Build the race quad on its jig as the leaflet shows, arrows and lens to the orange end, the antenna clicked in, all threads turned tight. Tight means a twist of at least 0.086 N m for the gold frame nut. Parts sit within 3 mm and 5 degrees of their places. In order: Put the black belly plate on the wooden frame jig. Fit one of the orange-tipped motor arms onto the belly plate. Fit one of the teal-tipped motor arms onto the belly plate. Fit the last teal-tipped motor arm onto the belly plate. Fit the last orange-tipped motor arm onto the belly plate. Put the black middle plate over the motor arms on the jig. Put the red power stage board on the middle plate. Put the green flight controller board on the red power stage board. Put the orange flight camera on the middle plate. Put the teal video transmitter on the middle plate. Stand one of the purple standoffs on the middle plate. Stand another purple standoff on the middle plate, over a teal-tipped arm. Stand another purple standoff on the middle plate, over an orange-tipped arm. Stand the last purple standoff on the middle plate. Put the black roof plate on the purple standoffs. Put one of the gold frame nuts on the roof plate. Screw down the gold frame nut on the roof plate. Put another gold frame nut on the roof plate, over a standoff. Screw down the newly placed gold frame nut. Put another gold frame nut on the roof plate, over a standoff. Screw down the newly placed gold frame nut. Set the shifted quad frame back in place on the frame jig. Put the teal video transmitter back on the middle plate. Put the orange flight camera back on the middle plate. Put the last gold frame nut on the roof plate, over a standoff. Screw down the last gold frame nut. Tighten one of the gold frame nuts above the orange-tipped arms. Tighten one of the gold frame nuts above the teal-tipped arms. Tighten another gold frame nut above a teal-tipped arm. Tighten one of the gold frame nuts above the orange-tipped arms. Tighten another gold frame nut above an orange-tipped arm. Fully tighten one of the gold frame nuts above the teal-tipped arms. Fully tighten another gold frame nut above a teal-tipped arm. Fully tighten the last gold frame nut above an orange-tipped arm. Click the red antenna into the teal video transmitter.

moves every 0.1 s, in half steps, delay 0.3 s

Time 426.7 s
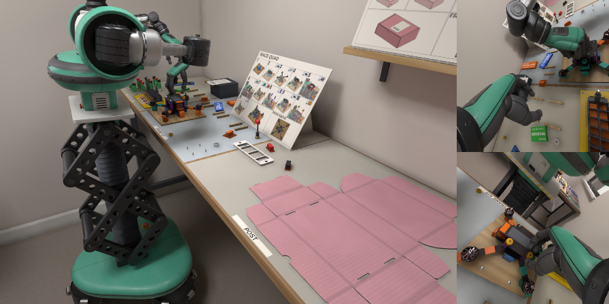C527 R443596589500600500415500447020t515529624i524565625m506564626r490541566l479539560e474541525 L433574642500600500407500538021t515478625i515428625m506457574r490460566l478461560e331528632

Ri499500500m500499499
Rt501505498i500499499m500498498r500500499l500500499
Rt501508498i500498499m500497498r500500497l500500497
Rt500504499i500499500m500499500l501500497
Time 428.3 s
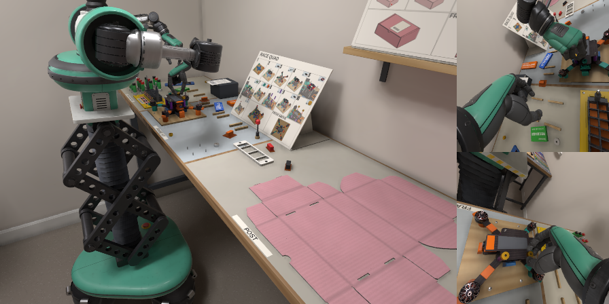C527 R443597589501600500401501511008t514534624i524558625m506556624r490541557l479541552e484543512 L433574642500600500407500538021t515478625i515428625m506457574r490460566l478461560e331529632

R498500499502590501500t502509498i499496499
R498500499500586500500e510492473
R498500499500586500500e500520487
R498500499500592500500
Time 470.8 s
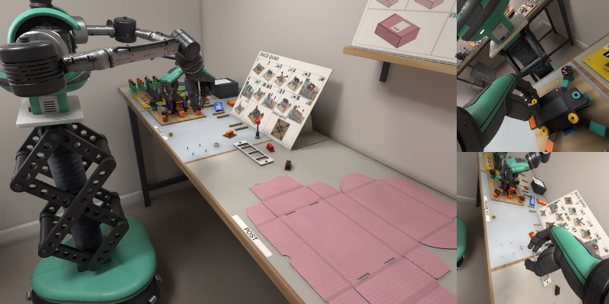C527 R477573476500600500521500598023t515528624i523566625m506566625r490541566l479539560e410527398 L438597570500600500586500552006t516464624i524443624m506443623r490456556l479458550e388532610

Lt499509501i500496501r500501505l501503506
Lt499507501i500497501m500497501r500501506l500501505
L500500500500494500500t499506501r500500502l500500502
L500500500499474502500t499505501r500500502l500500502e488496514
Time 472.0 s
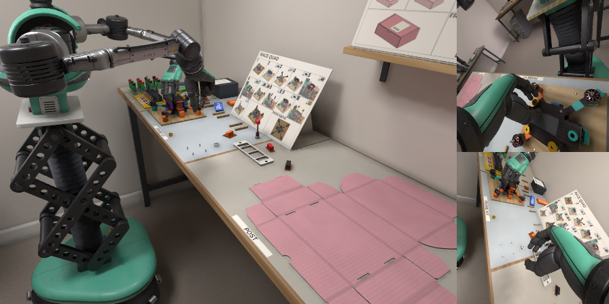C527 R477573476500600500521500598023t515528624i523566625m506566625r490541566l479539560e410527398 L438597570500600501519499598025t514475625i524435625m506435625r490459566l478461560e375531623

L499498497498414499500e464446513
L498500499500422500500
L499498502500430500500
Re500498500 L498498499500436500500e490486502
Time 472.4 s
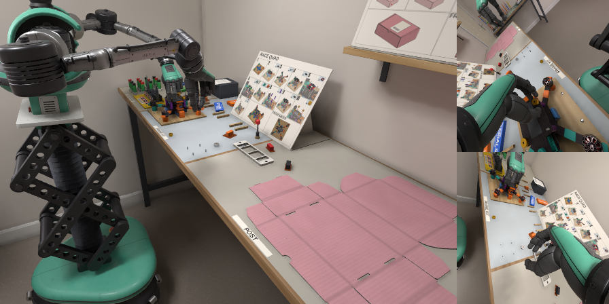C527 R477573476500600500521500598023t515528624i523566625m506566625r490541566l479539560e410527398 L438597570500600501449499586023t515473625i524435625m506435625r490459566l478461560e360525631

L500500500500436500500e489524508
L502502501500428500500
L503500504501420498500
L502500501501412498500
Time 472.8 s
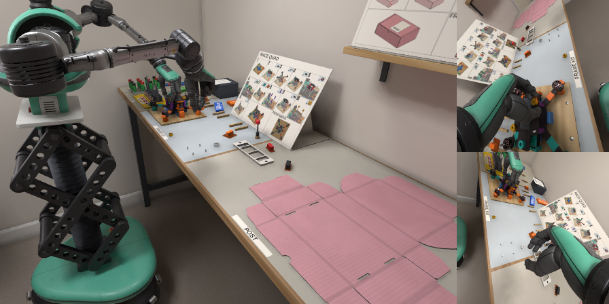C527 R477573476500600500521500598023t515528624i523566625m506566625r490541566l479539560e410527398 L438597569499600500414499550022t515472625i524435625m506435625r490459566l478461560e357516632

L502500501501402498500
L503500499501394498500e576518463
L501500498500392500500
L501500498502404501500e579516449
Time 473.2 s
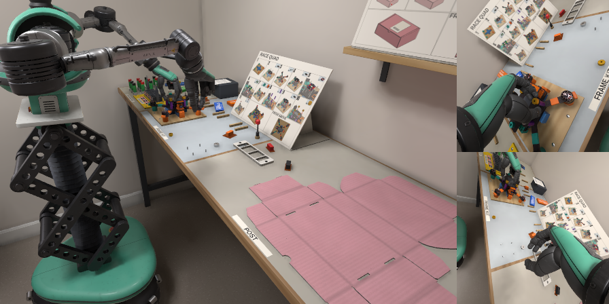C527 R476573476500600500521500598023t515528624i523566625m506566625r490541566l479539560e410526398 L438597570500600500400500492022t515472625i524435625m506435625r490459566l478461560e359522631

L500500500502426501500
L498500499502452501500
L498500499501478503500
hold
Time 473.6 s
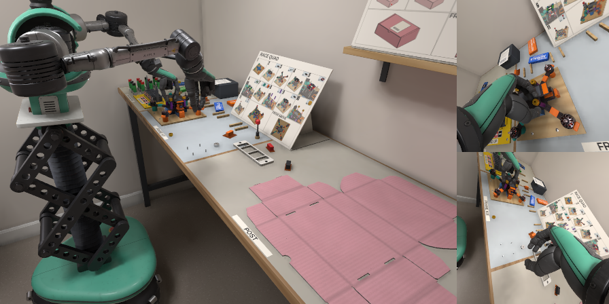C527 R477573476500600500521500598023t515528624i523566625m506566625r490541566l479539560e410527398 L439597569501600500430500428022t515472625i524435625m506435625r490459566l478461560e375527623

hold
L499500502500500500500
L499502502t500495500i500505500m500505500
hold
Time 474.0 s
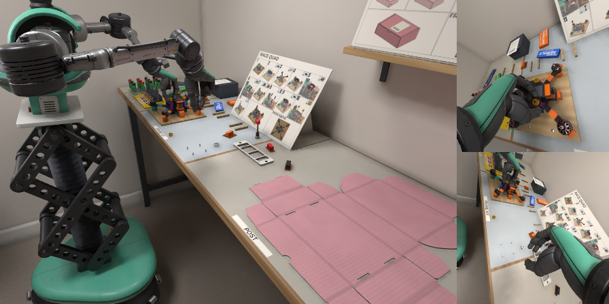C527 R477573476500600500521500598023t515528624i523566625m506566625r490541566l479539560e410527398 L438597569500600500442500418022t515472625i524435625m506435625r490459566l478461560e380528619

L500504500t500495500i500505500m500505500
Lt500495500i500505500m500505500
Lt500498500i500501500m500501500
Lt500494498i499502499m500501499r500500499l500500499
L498504499500512500500t501490496i499504498m500502498r500500497l501500497
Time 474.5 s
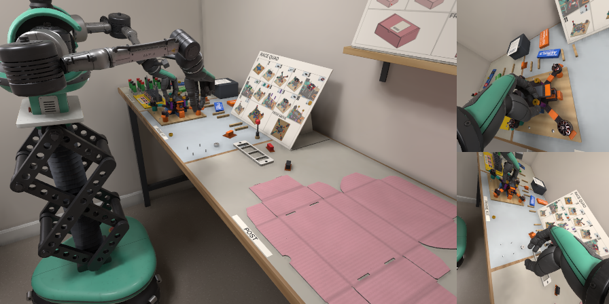C527 R477573476500600500521500598023t515528624i523566625m506566625r490541566l479539560e410526398 L438597570500600500442500418014t515468625i524439625m506440625r490459566l478461560e379528619

L498504499500534500500t501489496i499505498m500503498e480486517
L500502500499560502500t501490497i499506499m500504499r500500497l501499497
L501500503499586502500i499506498r500500497
L499500502500600500500l500500498e419482550
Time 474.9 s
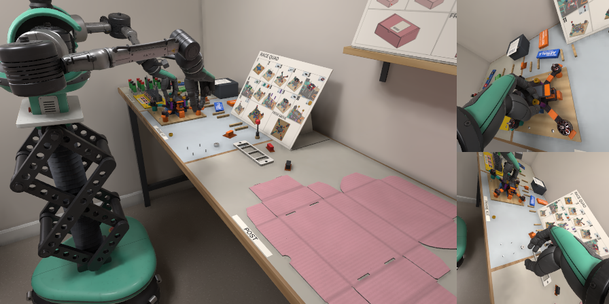C527 R477573476500600500521500598023t515528624i523566625m506566625r490541566l479539560e410527398 L438597570500600500440500420009t515465624i523441625m506442625r490459565l479461558e379528620

L499502502500606500500r500500497l500500498
L500500500500602500500e434478531
L498502499498594499500t499491497r500499497l500499498e455472517
L498502499497586501500
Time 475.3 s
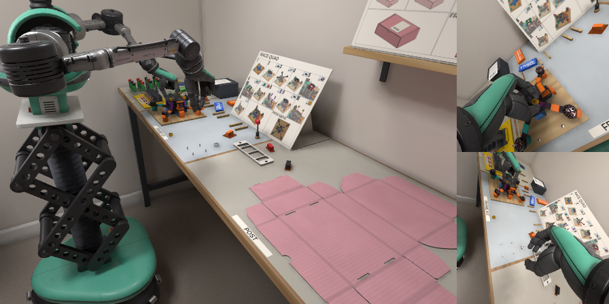C527 R476573476500600500521500598023t515528624i523566625m506566625r490541566l479539560e410527398 L438597570500600500406500465007t516464624i523441625m506443624r490460561l479460555e367524628

L500500500497576501500e491470500
L500500500498566499500r500499498l500499498
L500500500500562500500e504514500
L500500500500566500500
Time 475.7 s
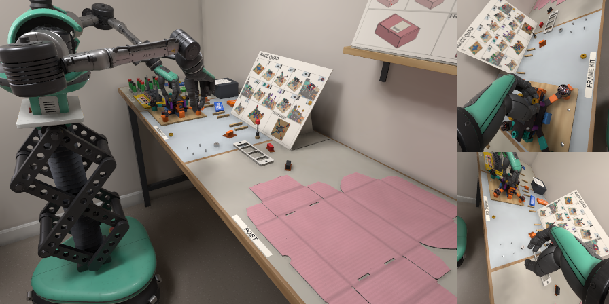C527 R477573476500600500521500598023t515528624i523566625m506566625r490541566l479539560e410527398 L438597570499600501406499534007t516464624i523441625m506444624r490459558l479459553e357519632

L500500500498574499500r499499499
L501500498498580499500
L501500498500590500500
L501500498500602500500t498492497m500503498
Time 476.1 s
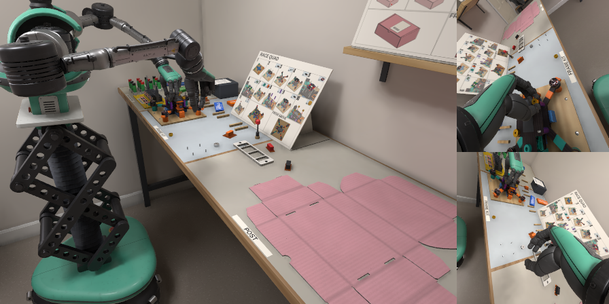C527 R477573476500600500521500598023t515528624i523566625m506566625r490541566l479539560e410527398 L438597570500600501433499574007t516464624i523441625m506443625r490458556l478458551e358520632

L499500497498608499500e575524456
L498500499498608499500
L500500500500606500500e580506438
L500500500503606499500
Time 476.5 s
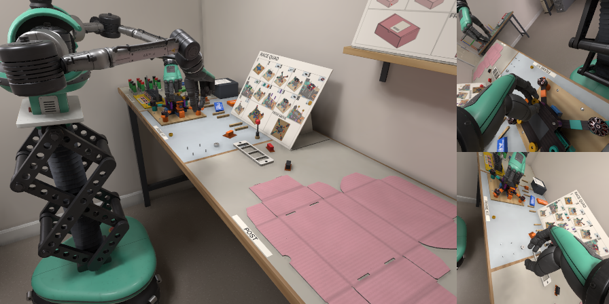C527 R477573476500600500521500598023t515528624i523566625m506566625r490541566l479539560e410527398 L438597570500600501491499600007t516464624i523441625m506443624r490457556l478458551e367530628

L498500499503590499500
L498500499502568501500e542494454
L500500500503540499500
Lt499492498i500502500m500501500
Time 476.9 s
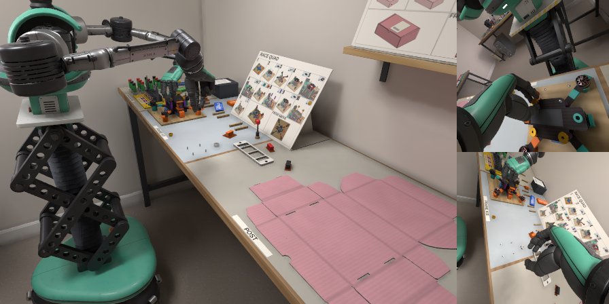C527 R477573476500600500521500598023t515528624i523566625m506566625r490541566l479539560e410527398 L438597570500600499564501576007t515464623i523442625m506443624r490457556l478458551e382532616

L500500500503502499500
Lm500502499
Lt499493498
Lt500497499i500501499m500501499
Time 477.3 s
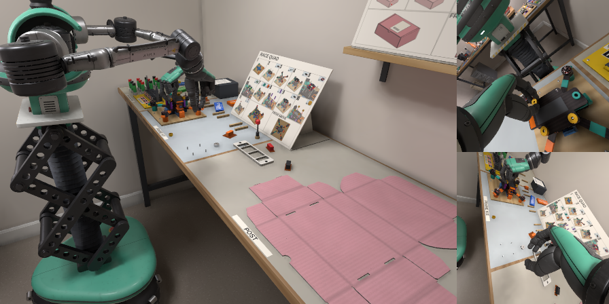C527 R477573476500600500521500598023t515528624i523566625m506566625r490541566l479539560e410526398 L438597570500600499586501552006t515464623i523443624m506444624r489457555l478458551e388532610

L497500501t500501500i500500499m500501500
Li500499500m500499500
Lt500502500i500498500m500498500
Lt500503500i500497500m500497500
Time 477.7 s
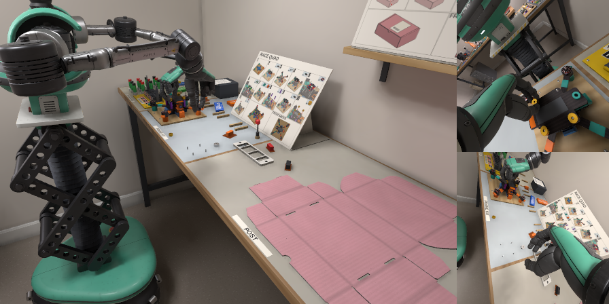C527 R477573476500600500521500598023t515528624i523566625m506566625r490541566l479539560e410526398 L439597570500600500586500552007t515464624i524442625m506443624r489457555l478458551e388532610

Lt500505500i500496500m500496500
Lt500506500
Lt500506501
L502500501t500506501
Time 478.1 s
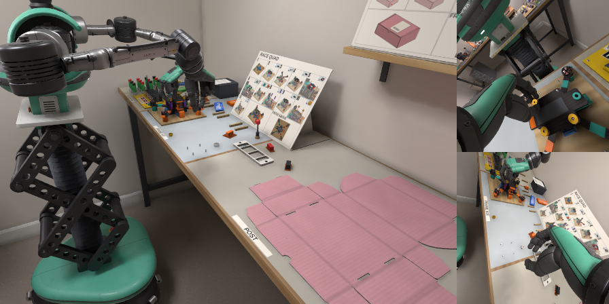C527 R477573476500600500521500598023t515528624i523566625m506566625r490541566l479539560e410526398 L438597570500600500586500552010t515466623i524440625m506441624r489457555l478458551e388532610

Lt500504501
L500500500500482500500
L500500500500460500500
L499500502500432500500e461502543
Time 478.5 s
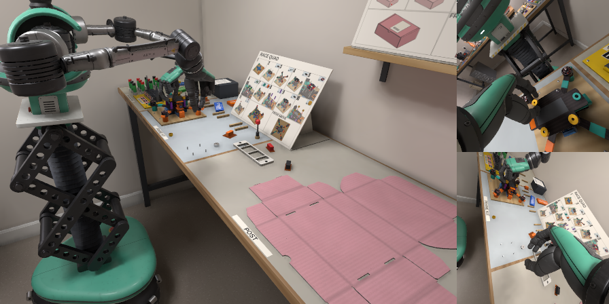C527 R477573476500600500521500598023t515528624i523566625m506566625r490541566l479539560e410526398 L438597570500600500586500552017t515470623i524437625m506438624r489457555l478458551e388531610

L499500502500408500500t501501501
L499500502498396499500e428496564
L497498501498394499500t501499500
L497500501497392501500e420484553
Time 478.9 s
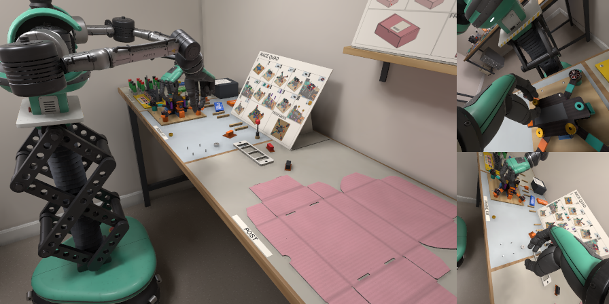C527 R477573476500600500521500598023t515528624i523566625m506566625r490541566l479539560e410527398 L438597570500600501568499574020t514472624i524437625m506438624r489457555l478458551e384532615

L498500499498392499500t501498500
L498498499498402499500i500499500m500498500r500502502l500502502
L498498499498412499500i500498500r500502506l500502505e457452518
L500498500500420500500t500501500i500498501m500498501r500501505l500501504
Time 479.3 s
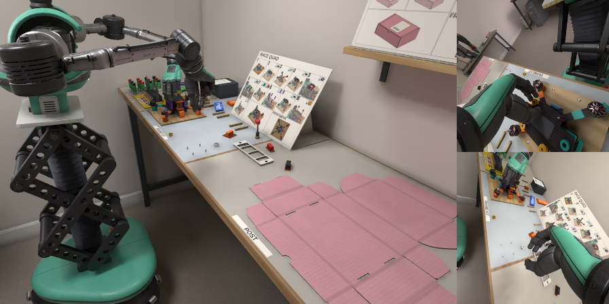C527 R477573476500600500521500598023t515528624i523566625m506566625r490541566l479539560e410527398 L438597570500600501497499600019t515472624i524437625m506438624r489457555l478458551e368530627

L500498500500428500500r500500503l500500503
L499500497500434500500r500499504e491476500
L500500500500436500500m500499500l501500502
L501500503500432500500r500500502
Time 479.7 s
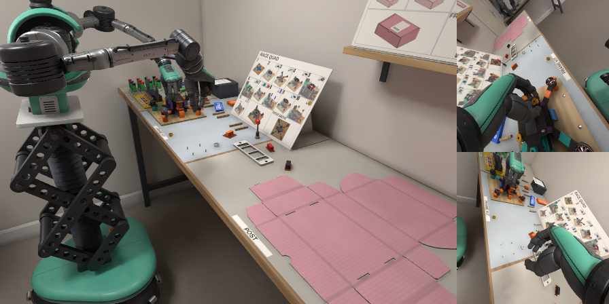C527 R476573476500600500521500598023t515528624i523566625m506566625r490541566l479539560e410527398 L438597570500600501436499576020t515471624i524435625m506436625r490459560l478460555e358521632

L503498504501426498500r500501501l500500502
L503500499501418498500m500499501r500501501
L503500499501408498500l500500501
L501500498500398500500e566518469
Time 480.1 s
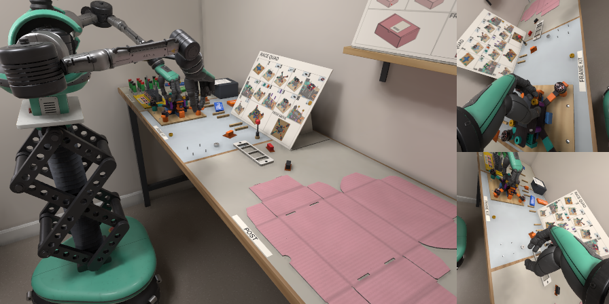C527 R477573476500600500521500598023t515528624i523566625m506566625r490541566l479539560e410527398 L438597570499600500407499538022t515471624i524435626m506435625r490458564l479460557e357518632

L501502498500394500500r500500501l501501501
L502502501500396500500e582518448
L500502500500414500500
L498502499502438501500i500499500
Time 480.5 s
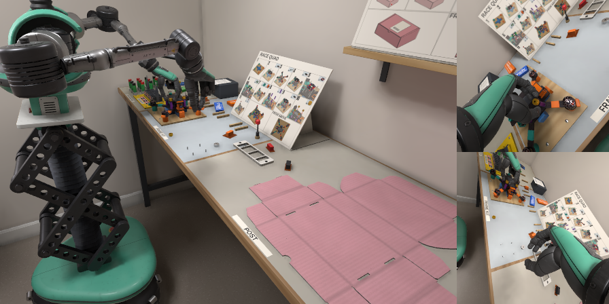C527 R476573476500600500521500598023t515528624i523566625m506566625r490541566l479539560e410527398 L438597570500600500404500473022t515471624i524435626m506434625r490459565l478460558e365522629

L498502499501466503500
L498502499501488503500
hold
hold
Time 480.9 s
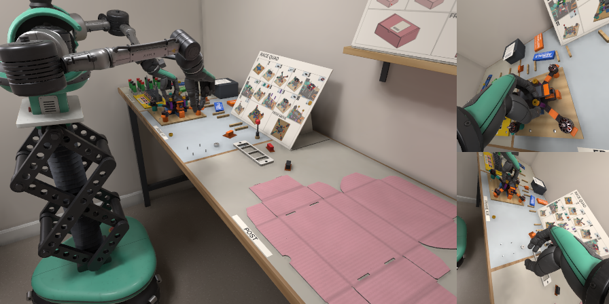C527 R477573476500600500521500598023t515528624i523566625m506566625r490541566l479539560e410526398 L438597570501600500438500422022t515471624i524435626m506434626r490460566l479461559e378526620

L499502502t500498500i500503500m500504500
L499504502t500496500i500505500m500506500
Lt500496500i500506500m500506499
Lt500496500i500506499m500506499
Lt500496500i499506499
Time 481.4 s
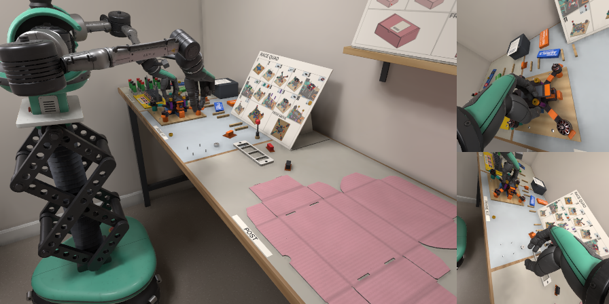C527 R477573476500600500521500598023t515528624i523566625m506566625r490541566l479539560e410526398 L438597570500600500442500418021t515471624i524435626m506435626r490460566l479461559e380527619

L500504500499504502500t500498499i499502499m500500499
L500504500499522502500t500495498i499503499m500501499r500500499l500500499
L500504500500546500500t501490496i499504498m499503498r500500497l501500497e468486526
L500502500500574500500t501491497
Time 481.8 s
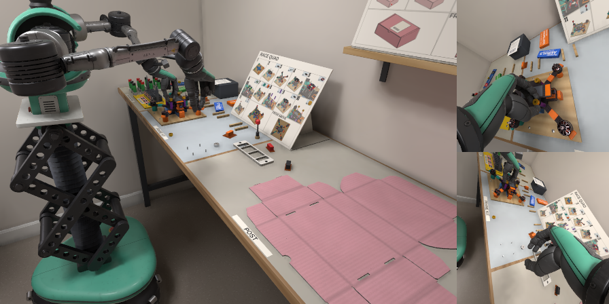C527 R477573476500600500521500598023t515528624i523566625m506566625r490541566l479539560e410526398 L438597570500600500442501418011t515467624i524441625m506442625r490460566l479461559e380527619

L499500502500596500500i499504499m500503499r500500497l501499497e427478548
L499500502500606500500i499504499r500500497
L499500502499606502500l500500498e422484540
L498502499499598502500t499493498r500500497l500500498e444478525
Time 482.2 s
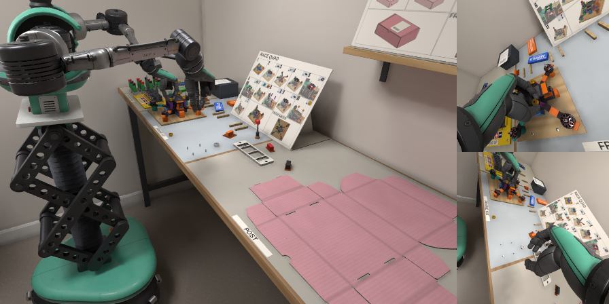C527 R477573476500600500521500598023t515528624i523566625m506566625r490541566l479539560e410526398 L438597570500600500420500440008t515465623i523442624m506443624r490460563l479461557e374524624

L498502499497590501500e469462508
L498500499497580501500t498493498r500499497l500499498
L502498501498570499500t500493498l500499498
L502500501498564499500i500503499m500502499r500499498e502508501
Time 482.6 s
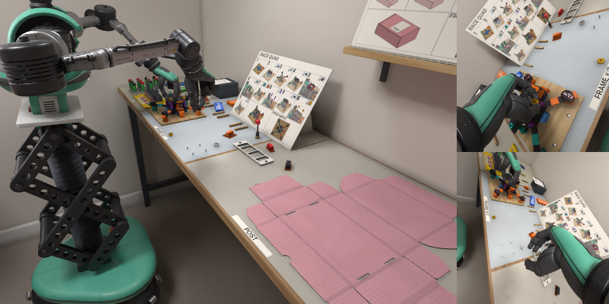C527 R477573476500600500521500598023t515528624i523566625m506566625r490541566l479539560e410527398 L438597570499600501401499511007t516465623i523442625m506444624r490460560l479460554e359520631

L504498502498562499500r500499499l500499499e498548508
L503498499498570499500e500580509
L501496498498578499500r500499499l500499499e512582499
L500498500498586499500r500499499
